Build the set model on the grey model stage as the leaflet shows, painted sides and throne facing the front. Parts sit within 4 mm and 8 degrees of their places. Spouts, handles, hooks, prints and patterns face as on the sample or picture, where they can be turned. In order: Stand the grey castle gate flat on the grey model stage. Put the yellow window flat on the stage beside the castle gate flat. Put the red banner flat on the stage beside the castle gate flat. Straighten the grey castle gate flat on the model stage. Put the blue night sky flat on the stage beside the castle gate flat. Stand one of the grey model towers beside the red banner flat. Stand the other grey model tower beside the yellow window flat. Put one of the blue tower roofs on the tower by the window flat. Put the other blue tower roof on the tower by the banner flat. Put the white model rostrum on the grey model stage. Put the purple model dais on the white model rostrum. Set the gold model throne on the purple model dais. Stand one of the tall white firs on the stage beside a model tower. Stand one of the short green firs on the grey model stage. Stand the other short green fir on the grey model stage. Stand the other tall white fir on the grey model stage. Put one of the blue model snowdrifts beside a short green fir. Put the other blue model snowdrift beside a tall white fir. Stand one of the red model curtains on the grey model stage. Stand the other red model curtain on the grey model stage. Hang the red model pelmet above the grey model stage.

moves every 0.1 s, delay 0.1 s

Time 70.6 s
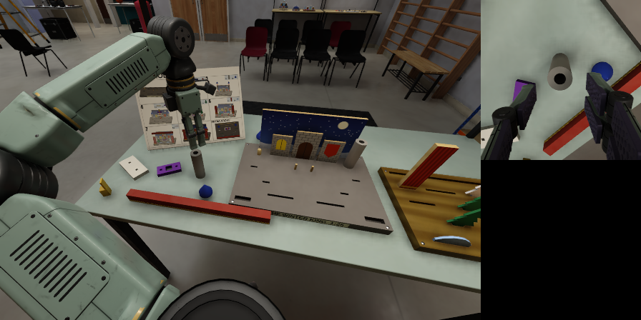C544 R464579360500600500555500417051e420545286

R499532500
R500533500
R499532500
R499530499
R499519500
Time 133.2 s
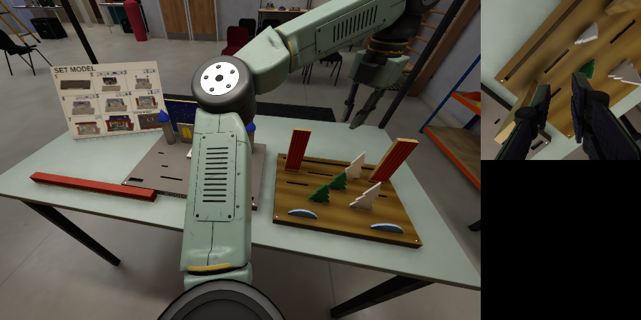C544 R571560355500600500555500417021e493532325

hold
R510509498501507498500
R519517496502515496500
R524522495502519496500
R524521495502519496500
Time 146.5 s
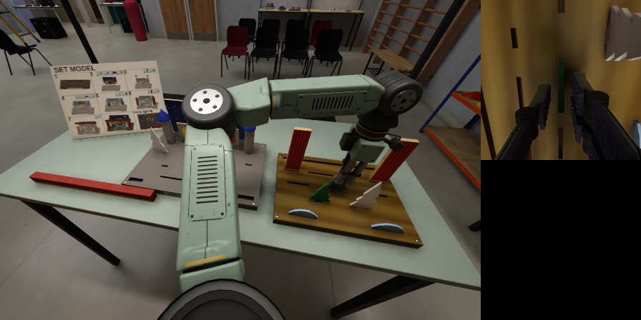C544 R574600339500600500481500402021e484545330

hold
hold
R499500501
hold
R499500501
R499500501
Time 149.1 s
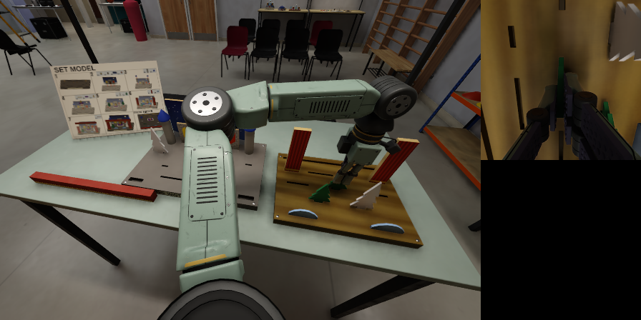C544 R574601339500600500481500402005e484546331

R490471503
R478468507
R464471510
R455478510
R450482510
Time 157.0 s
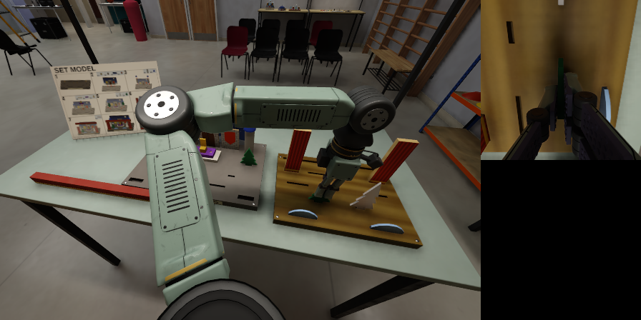C544 R557600328500600500481500402005e466543325

R471477509
R457486513
R449495515
R445500516
R446500516
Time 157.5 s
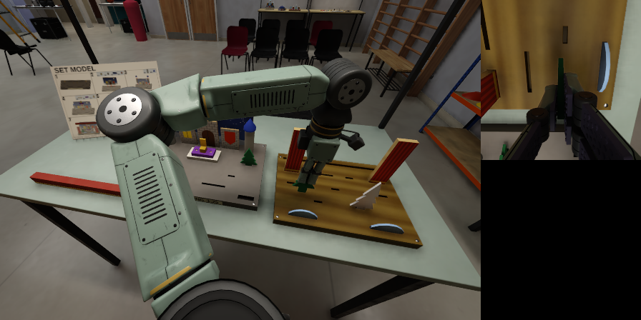C544 R541591333500600500481500402005e452543318

R446500516
R446500516
R446500516
R445500517e470500467
R447500516e474495466
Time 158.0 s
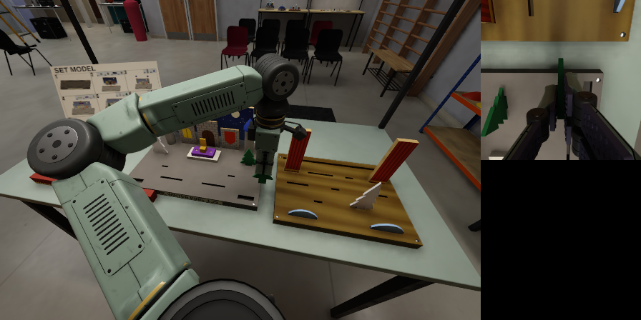C544 R512591341500600500481500402005e432550305

R446500516
R445500516
R446500516e484496472
R447500516e487492472
R446499516
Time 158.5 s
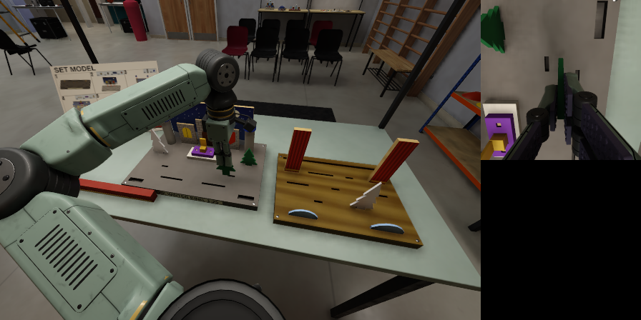C544 R485591349500600500481500402005e420550290

R447500516
R445500517
R446500516e495497487
R445500516e498490488
R446500516e499493492
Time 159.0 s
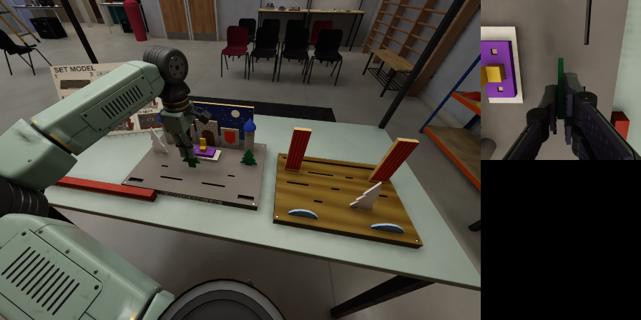C544 R456590358500600500481500402005e415551280

R449502516
R459511513
R471519510
R485516505
hold
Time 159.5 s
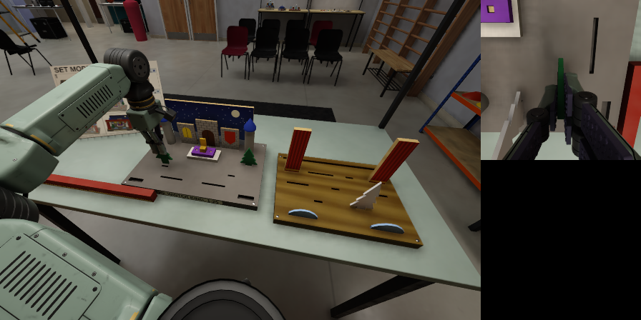C544 R433594364500600500481500402005e414552278

R501500500
hold
hold
hold
R500502500
R500504500
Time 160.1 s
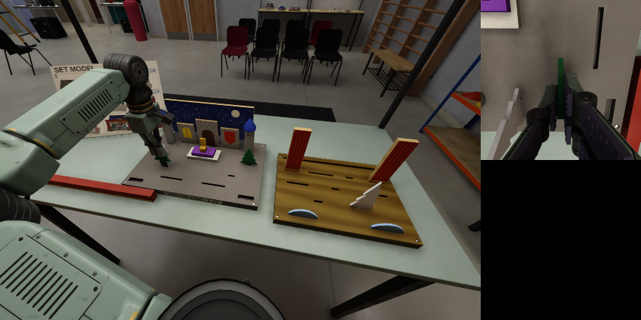C544 R432596365500600500481500402005e414553278

R500506500
R500505500
R500505500
R500505500
hold
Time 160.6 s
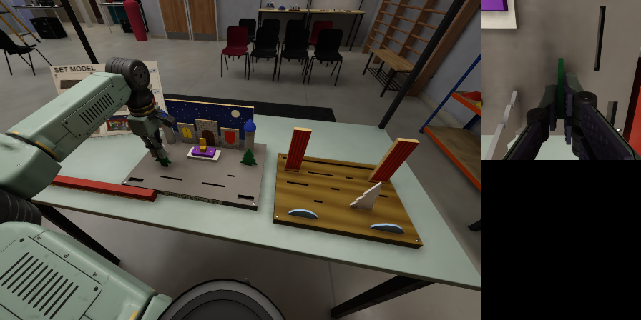C544 R432598365500600500481500402005e413554278

hold
hold
R500504500
R500508500
R500507500
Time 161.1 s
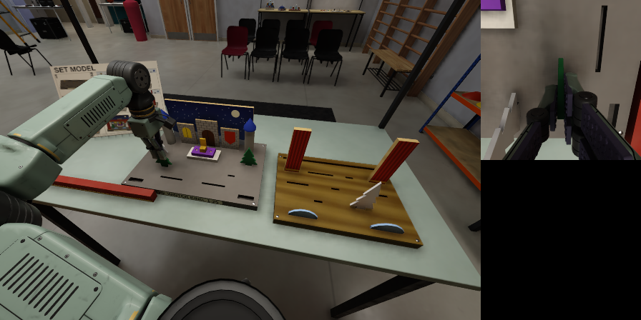C544 R432600365500600500481500402005e413554278

hold
hold
hold
R500501500500500500510
R500501500500500500508
hold
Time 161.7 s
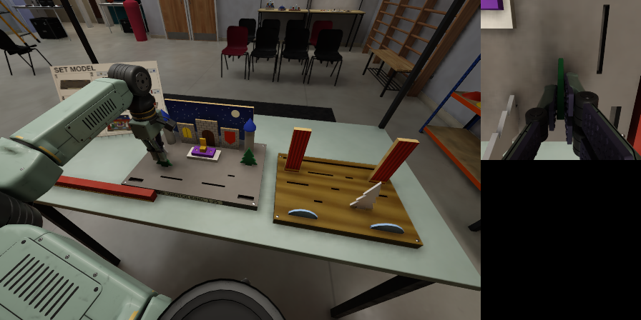C544 R432601365500600500481500402009e413555278

hold
hold
hold
R500479500
R502459499
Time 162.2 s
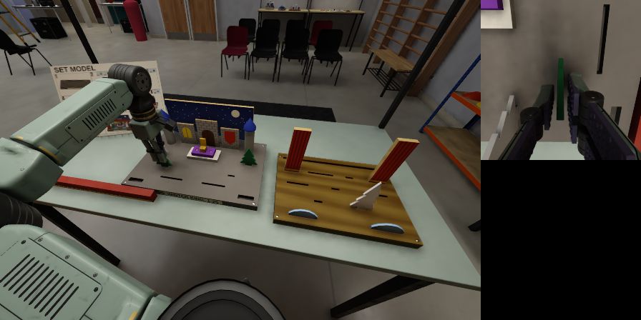C544 R432601365500600500481500402014e413555278

R513453496
R527463492500500500507
R541478489
R551490486
R557497485
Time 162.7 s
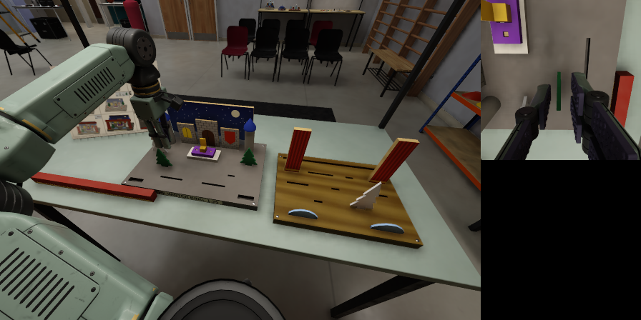C544 R444583361500600501481500402021e416546278

R557498485
R557498484
R556498484
R556498485
R556498485
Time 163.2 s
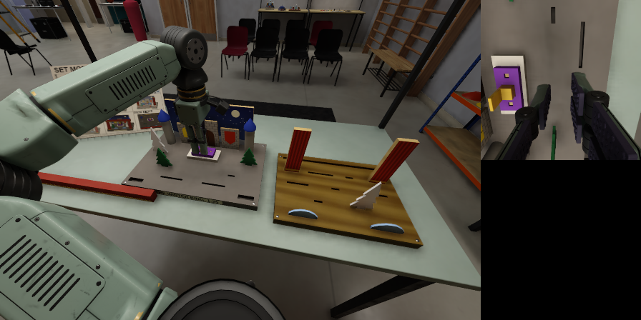C544 R474582353499600501481500402021e420541282

R556498485
R557498484e517499527
R555497485e519500529
R556498485e523497529
R557498484e527501534
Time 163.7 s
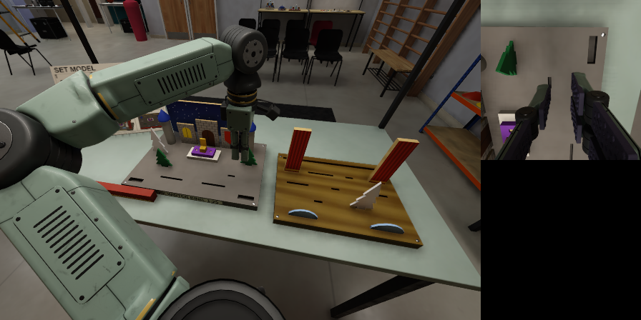C544 R503580345499600501481500402021e428538293

R555498485e529501533
R556497485e534497531
R557497485e538501533
R557497484e541501531
R555498485e543497526
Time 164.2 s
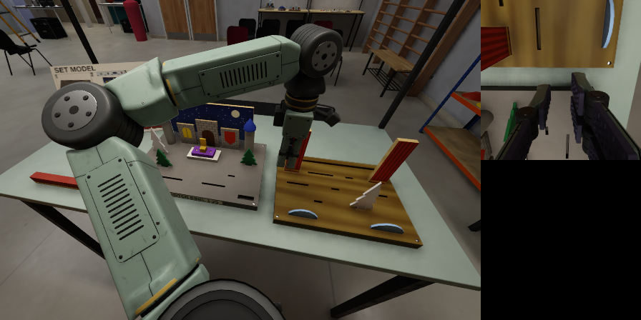C544 R532579337499600500481500402021e445537310

R555498485e546502527
R556497484e549502525
R555499485
R556498484e553499516
R557497484e556506516
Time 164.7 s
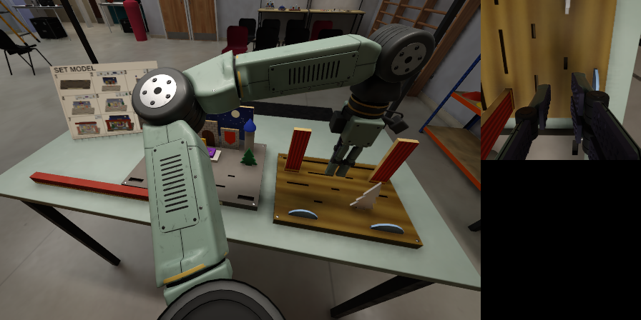C544 R560578329499600500481500402021e470536323

R555500485e554505511
R546511488
R536523490
R520535495
R508539498
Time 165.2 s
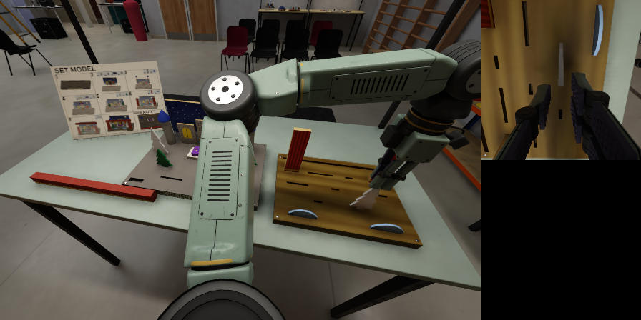C544 R584584322499600500481500402021e495538328

R500527500
R499510501
R499501501
hold
hold
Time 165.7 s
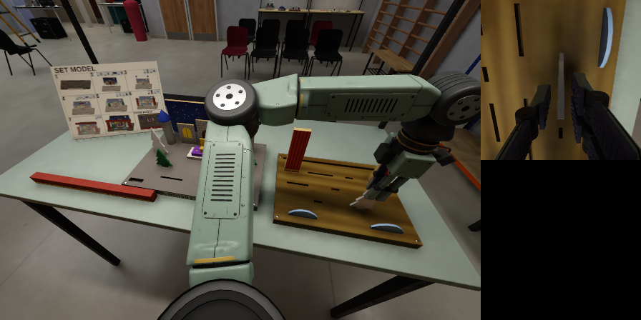C544 R585593322500600500481500402021e496543330

hold
R500500500500501500479
hold
hold
hold
hold
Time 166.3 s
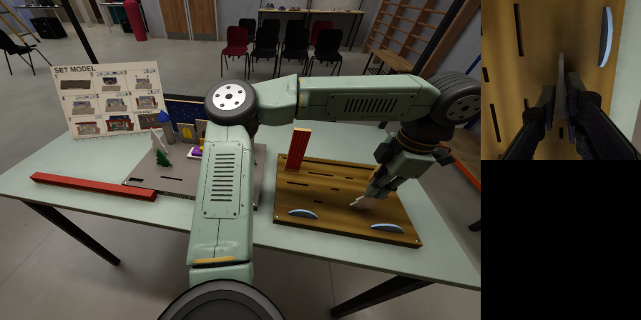C544 R585593322500600500480500402007e496543330

hold
hold
hold
hold
hold
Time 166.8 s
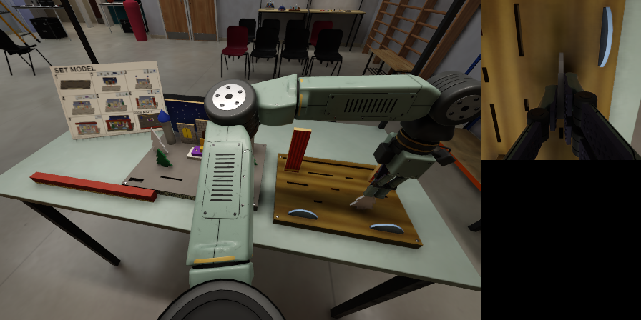C544 R585593322500600500480500402005e496543330

R500489500
R497479501
R485474505
R469476510
R455485515
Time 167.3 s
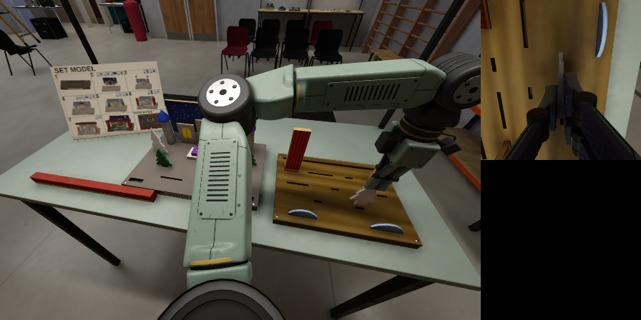C544 R581585324500600501480501402005e494540329

R447494518
R445500518
R443501519
R445500518
R444500518
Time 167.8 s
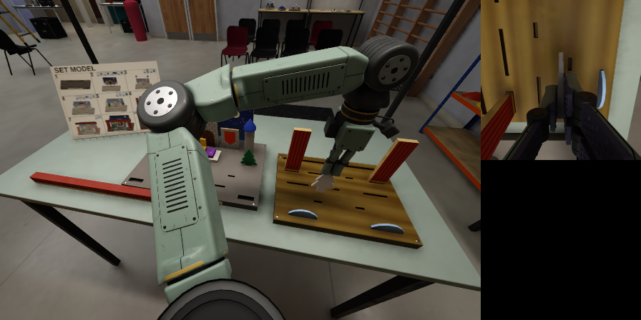C544 R554582333500600500480501402005e469542325

R445500518
R444500519
R444500519e458501473
R446500518e462498471
R444500519e465501471
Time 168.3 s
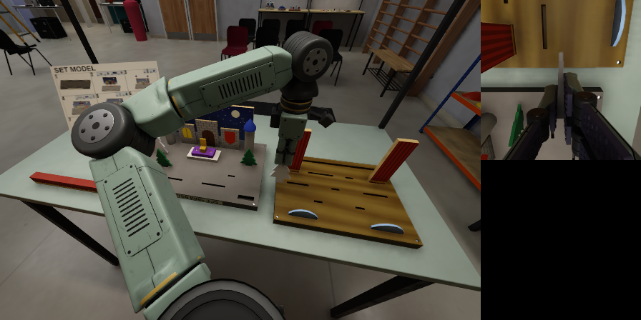C544 R525582342500600500480500402005e445547315

R444500519e468498469
R444500519e472496469
R446501518
R457511514e481507481
R468519511e486500482
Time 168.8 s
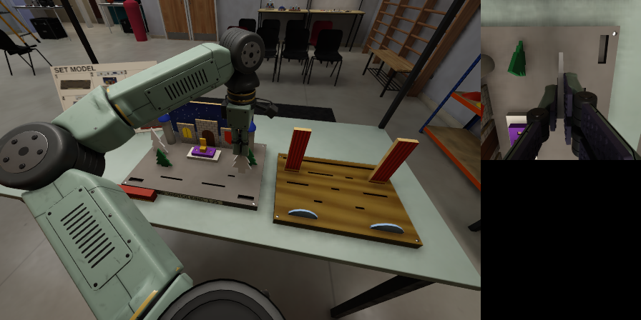C544 R497582352500600500480500402005e429547300

R484515505e493495487
R495505501e498497495
R500501500e500498499
hold
hold
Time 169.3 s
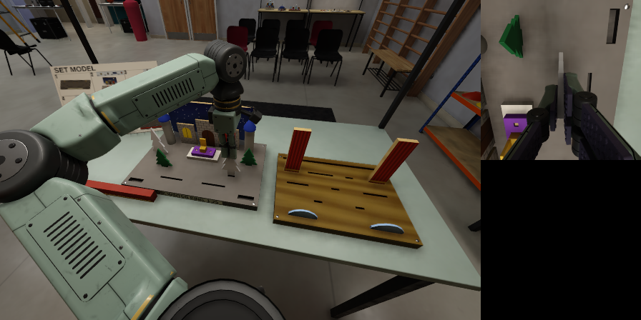C544 R491588353500600500480500402005e425546295

R501502500
R501504500
R501505500
R500505500
R500505500
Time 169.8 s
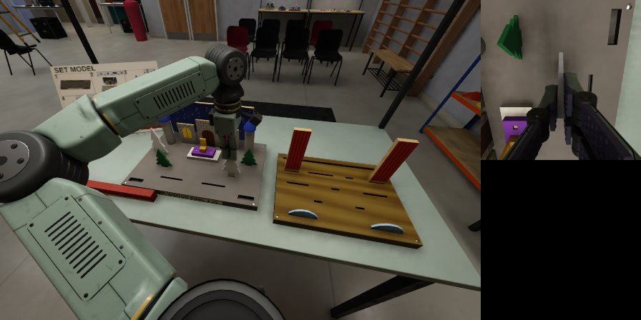C544 R491589353500600500480500402005e425547295

R500505500
hold
R500501500
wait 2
R500505500
R500508500
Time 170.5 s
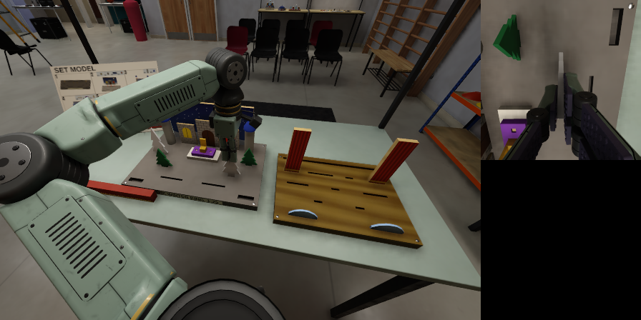C544 R491591353500600500480500402005e424548295

R500507500
hold
hold
R500501501499499500510
R500501501499499500508
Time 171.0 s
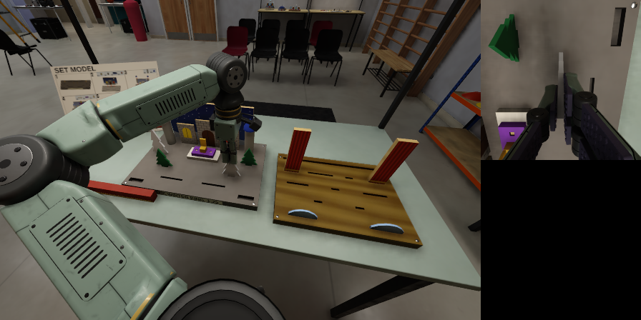C544 R491593353500600500480500402005e424549295

R500501500500500500500
hold
hold
hold
R500481500
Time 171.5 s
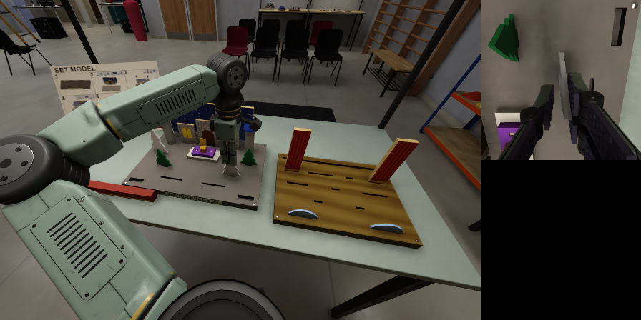C544 R491593353500600500480500402014e424549295

R501463500
R506455496
R512462491500500500507
R523484483
R534506476
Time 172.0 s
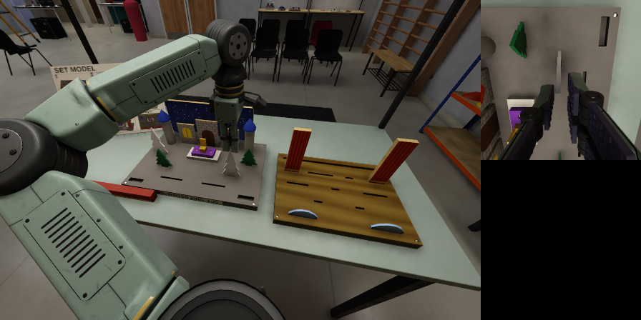C544 R493577352500600500480500402014e427541295

R539518472
R539520471
R540520470
R539519471e513505518
R539519471e516512525
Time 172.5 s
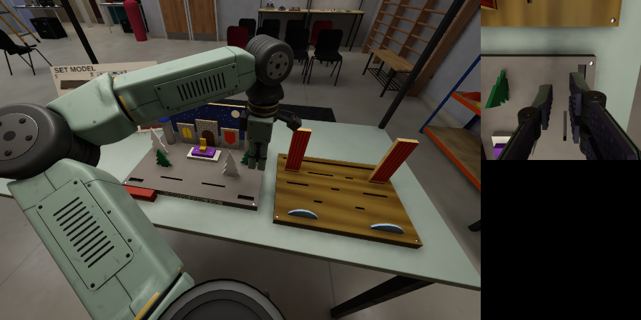C544 R512584338499600500480500402020e432538299

R539520471
R540520470e523502523
R540520470e527510528
R538523473e529514529
R532528477
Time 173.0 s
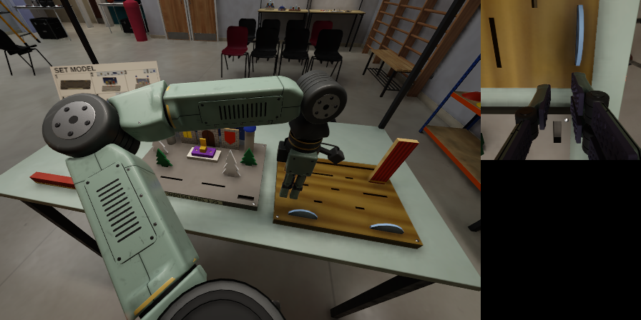C544 R533594323499600501480500402021e444542312

R520533485
R509534493
R501522499
R500509500
hold
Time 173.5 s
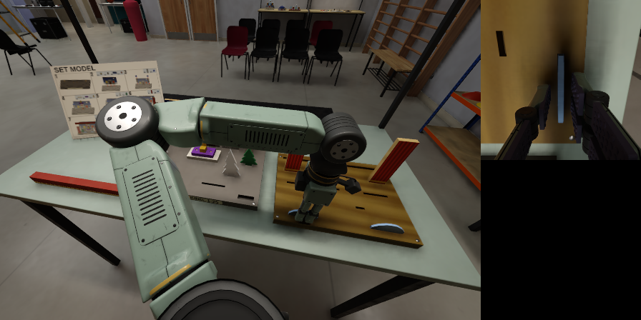C544 R542609316499600500480500402021e452546320

hold
R500499500500500500479
hold
R500500500
hold
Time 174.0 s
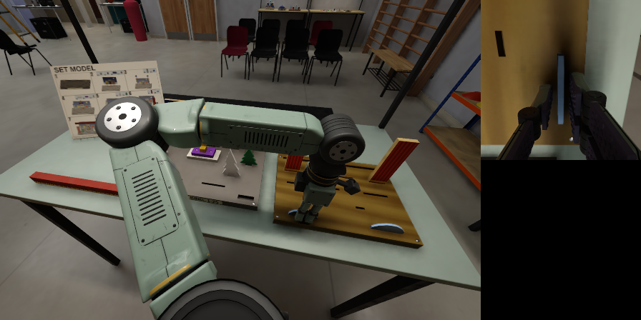C544 R542609316500600500480500402014e452546320

hold
hold
hold
hold
hold
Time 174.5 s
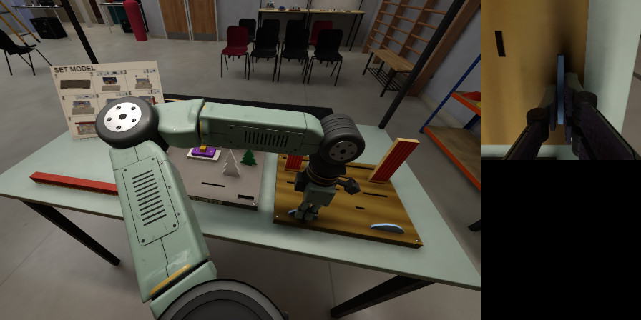C544 R542609316500600500480500402005e452546320

hold
R500490500
R498480501
R486475505
R471477510
R458485515
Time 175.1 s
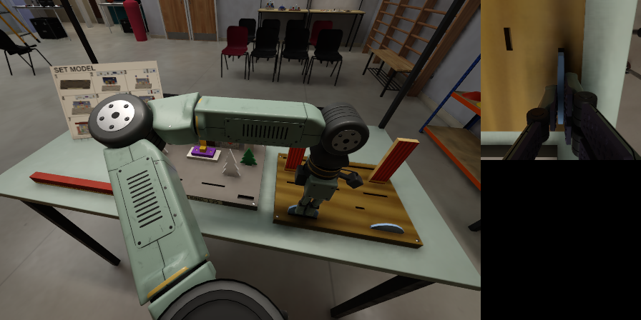C544 R540602317500600500480500402005e449544318

R451494517
R448500518
R447501519
R447500519
R447500519e469502460
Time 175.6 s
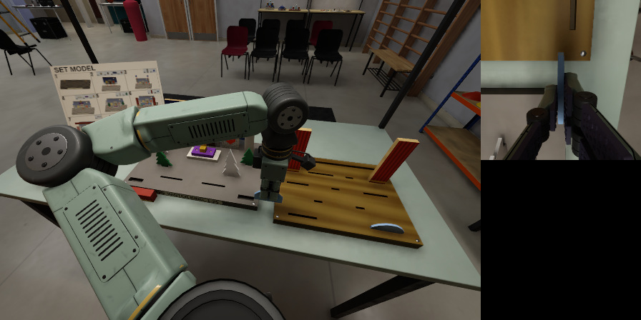C544 R515598325500600500480500402005e429551303

R446500519e473497458
R446500518e478500462
R447500518500500500500e482498463
R448500518e486496467
R446500519
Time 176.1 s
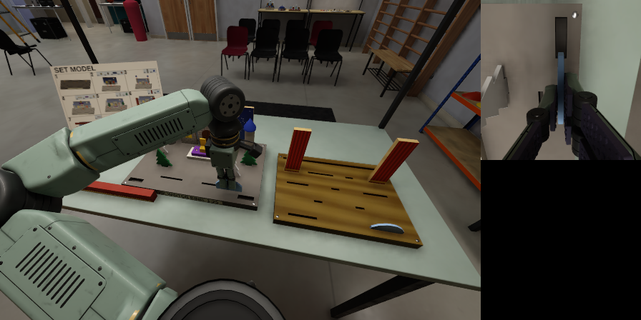C544 R488598335501600500480500402005e415553283

R446500519
R447501519e493499478
R448500518e497490480
R447499518e498493485
R449501518
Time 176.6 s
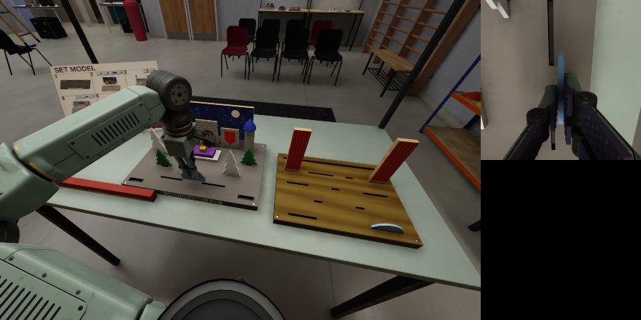C544 R460598344501600499480500402005e411553270

R459511515
R472519510
R485516506
hold
hold
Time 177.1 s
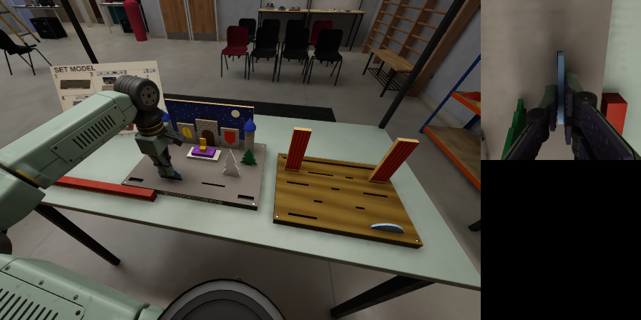C544 R441604351501600500480500402005e409556267

hold
hold
hold
R501502499
R501504499
R500506500
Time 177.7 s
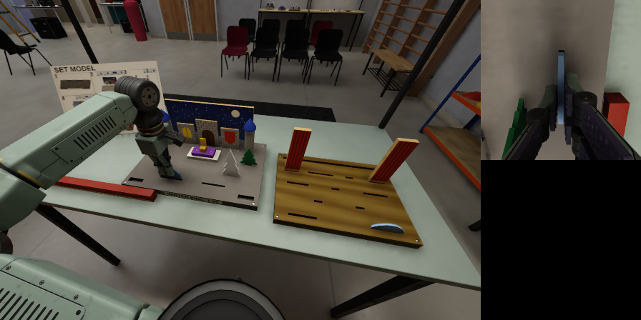C544 R441604351500600500480500402005e409557268

R500505500
R500505500
R500505500
hold
hold
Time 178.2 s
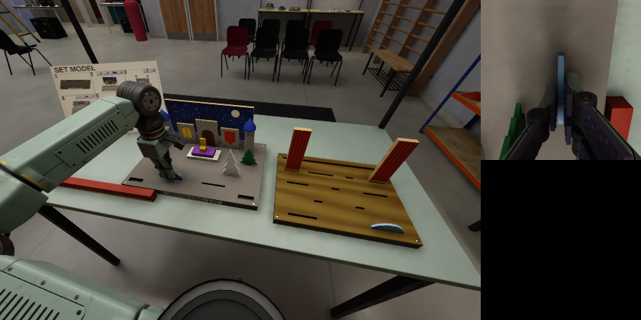C544 R441607351500600500480500402005e409558267

hold
R500505500
R500509500
hold
R500502500
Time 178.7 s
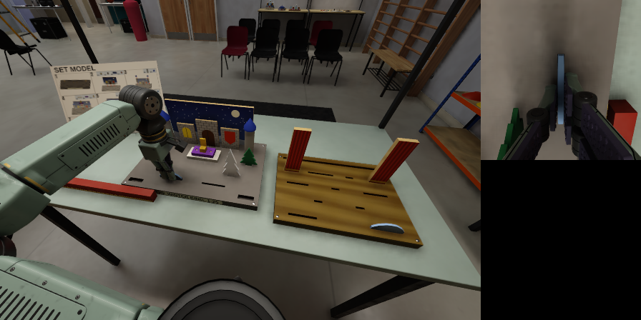C544 R441609351500600500480500402005e408559267

hold
hold
R500502500500500500510
R500501500500500500508
hold
hold
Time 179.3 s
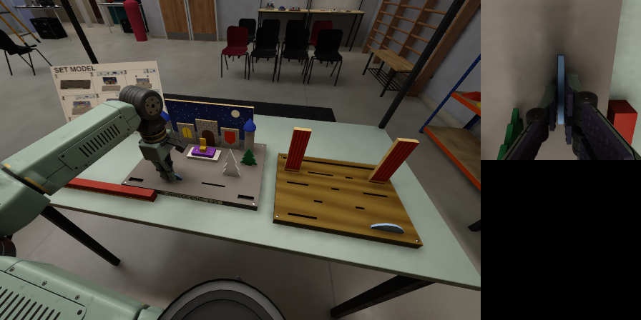C544 R441609351500600500480500402008e408559267

hold
hold
hold
hold
hold
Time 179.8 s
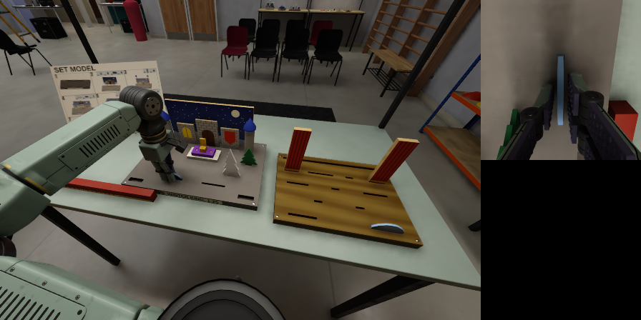C544 R441609351500600500480500402014e408559267

hold
hold
hold
hold
hold
